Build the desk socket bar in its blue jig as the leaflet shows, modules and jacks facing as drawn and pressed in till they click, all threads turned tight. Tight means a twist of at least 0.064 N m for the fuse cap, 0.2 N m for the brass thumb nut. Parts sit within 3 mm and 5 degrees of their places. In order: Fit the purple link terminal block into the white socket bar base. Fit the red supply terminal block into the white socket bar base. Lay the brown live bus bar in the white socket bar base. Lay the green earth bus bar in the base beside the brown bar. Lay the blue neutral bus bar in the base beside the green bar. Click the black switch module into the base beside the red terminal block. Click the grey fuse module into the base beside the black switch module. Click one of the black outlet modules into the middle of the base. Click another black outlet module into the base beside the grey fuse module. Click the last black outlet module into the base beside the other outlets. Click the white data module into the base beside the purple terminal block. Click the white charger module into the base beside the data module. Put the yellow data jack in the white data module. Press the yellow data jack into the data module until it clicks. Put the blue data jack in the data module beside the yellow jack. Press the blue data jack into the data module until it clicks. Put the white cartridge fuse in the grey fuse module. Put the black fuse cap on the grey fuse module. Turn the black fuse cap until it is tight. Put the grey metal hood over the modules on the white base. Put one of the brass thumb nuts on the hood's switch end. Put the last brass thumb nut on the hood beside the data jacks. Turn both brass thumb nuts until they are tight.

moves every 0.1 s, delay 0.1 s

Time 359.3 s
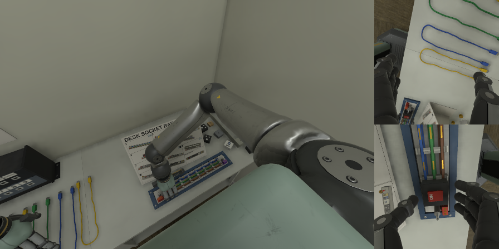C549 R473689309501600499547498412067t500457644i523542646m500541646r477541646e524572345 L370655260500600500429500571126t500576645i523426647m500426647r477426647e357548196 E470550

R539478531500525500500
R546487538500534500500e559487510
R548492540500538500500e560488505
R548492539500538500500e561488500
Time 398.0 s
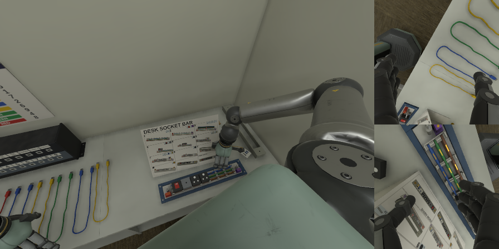C549 R546676346499600500477499403075t500453645i523546646m500546646r477546647e604561326 L369655260500600500429500571126t500576645i523426647m500426647r477426647e356548196 E470550

R549485534500520499500
R544491539501518499500
R537500545500516499500
R525513549500511499500
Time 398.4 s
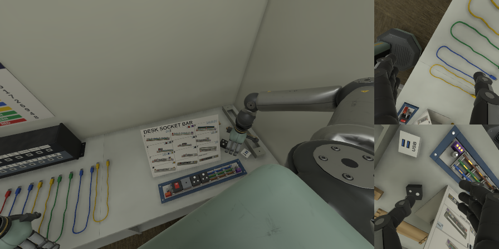C549 R565673363500600500451500413075t500453645i523546646m500546646r477546647e609558322 L369655260500600500429500571126t500576645i523426647m500426647r477426647e356548196 E470550

R511525550500505500500e471512526
R493531540e463516530
R479532526
R477529510501500499500
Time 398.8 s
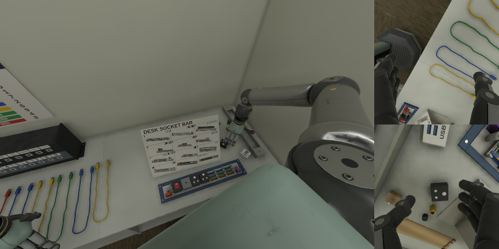C549 R564685380499600499448499415075t500453645i523546646m500546646r477546647e595565332 L369655259500600500429500571126t500576645i523426647m500426647r477426647e356548195 E470550

R483523500
R492513496
hold
R500500499
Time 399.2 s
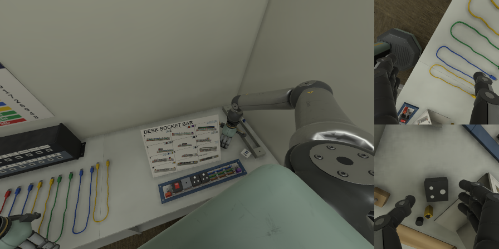C549 R560692381500600500447500415075t500453645i523546646m500546646r477546647e591569335 L369655259500600500429500571126t500576645i523426647m500426647r477426647e356548196 E470550

hold
hold
hold
hold
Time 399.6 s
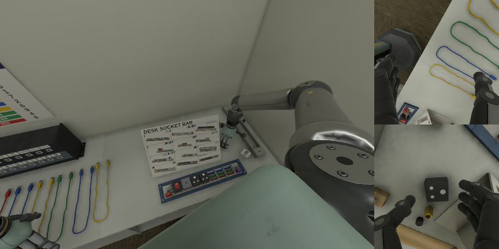C549 R560692381500600500447500415075t500453645i523546646m500546646r477546647e591569335 L369655259500600500429500571126t500576645i523426647m500426647r477426647e356548196 E470550

R500498499
hold
hold
R499505499500501500500t500501500i500499500m500499500r500499500
R498511499t500505500i500495500m500495500r500496500
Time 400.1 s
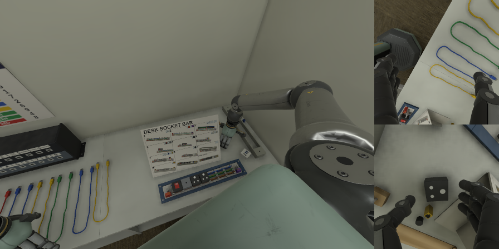C549 R560693381500600500447500415075t500453645i523546646m500546646r477546647e590569336 L369655260500600500429500571126t500576645i523426647m500426647r477426647e356548196 E470550

R498514499m500494500r500495500
R499513499t500505500i500495500r500495500
R500512500t500505500i500495500m500495500r500495500
R501510499t500505500i500495500m500495500r500495500
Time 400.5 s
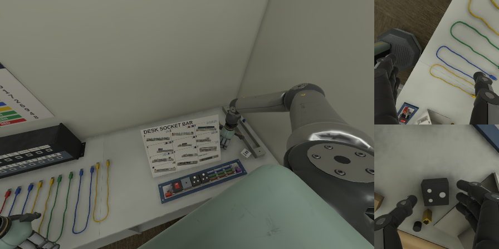C549 R559698381500600500447500415066t500457645i523541646m500541646r477541647e587573336 L369655259500600500429500571126t500576645i523426647m500426647r477426647e356548196 E470550

R500506499t500505500i500495500m500495500r500495500
Rt500505500i500495500m500495500r500495500
Rt500505500i500495500m500495500r500495500
Rt500505500i500495500m500495500r500495500
